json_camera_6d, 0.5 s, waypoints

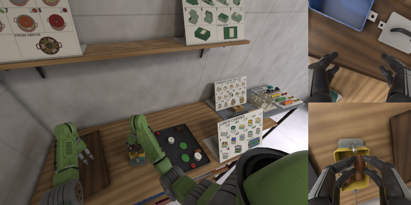R -130 297 746, -19 77 61, -96 -3 -26, 13, tips 18 -15 146, 18 15 146, -18 16 147, -18 -18 146. L -450 336 744, 0 76 65, -77 -41 49, 105, tips 18 61 147, 18 -60 147, -18 -61 147, -18 61 147. Base. Camera 1689, 0 -76 -65
{"right": {"position": [-0.130, 0.297, 0.746], "rotation": [0.187, 0.633, -0.752, -0.965, -0.027, -0.262], "gripper": 0.013, "thumb": [0.018, -0.015, 0.146], "index": [0.018, 0.015, 0.146], "middle": [-0.018, 0.016, 0.147], "ring": [-0.018, -0.018, 0.146]}, "left": {"position": [-0.450, 0.336, 0.744], "rotation": [-0.642, 0.495, -0.586, -0.767, -0.415, 0.490], "gripper": 0.105, "thumb": [0.018, 0.061, 0.147], "index": [0.018, -0.060, 0.147], "middle": [-0.018, -0.061, 0.147], "ring": [-0.018, 0.061, 0.147]}, "base": [0.000, 0.000, 0.000]}

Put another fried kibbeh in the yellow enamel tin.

{"right": {"position": [-0.132, 0.326, 0.768], "rotation": [0.188, 0.637, -0.747, -0.944, -0.093, -0.317], "gripper": 0.000, "thumb": [0.018, -0.011, 0.145], "index": [0.018, 0.010, 0.144], "middle": [-0.018, 0.008, 0.144], "ring": [-0.018, -0.010, 0.144]}, "left": {"position": [-0.450, 0.336, 0.744], "rotation": [-0.647, 0.491, -0.583, -0.763, -0.424, 0.488], "gripper": 0.105, "thumb": [0.018, 0.062, 0.148], "index": [0.018, -0.060, 0.147], "middle": [-0.018, -0.060, 0.147], "ring": [-0.018, 0.061, 0.146]}, "base": [0.000, 0.000, 0.000]}
